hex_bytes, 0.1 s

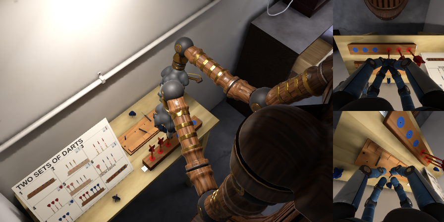R 53 1321 914, -20 92 -34, -76 -36 -53, 24, tips 0 -22 179, 22 0 179, 0 22 179, -22 0 179. L 53 1257 716, 0 100 1, -1 1 -100, 4, tips 0 11 179, 12 0 179, 0 -12 179, -12 0 178. Base. Camera 1431, 3 84 54, 100 -3 0

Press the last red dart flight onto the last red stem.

800800800800800800E078008008008008008008008008008008008007FF7FE814800800800FFF800800800800800800800800800800800800800800800
